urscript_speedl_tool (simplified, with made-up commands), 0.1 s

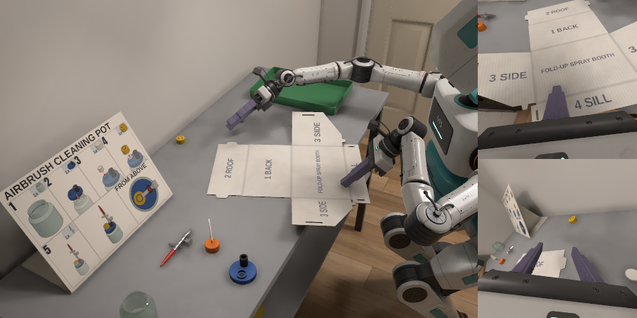R -62 847 1364, -77 43 -47, -8 67 74, 75. L 296 898 1081, -60 79 11, 19 1 98, 0. Base. Camera 919, -2 59 81, 100 4 0

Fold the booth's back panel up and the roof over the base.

right: speedl(in_tool([-0.014, -0.005, 0.029, 0.00, 0.00, 0.00]), a=5)
right: rq_move(106)
left: speedl(in_tool([-0.002, 0.004, 0.013, 0.00, 0.00, 0.00]), a=5)
left: rq_move(255)
set_base([0.000, 0.000, 0.00])
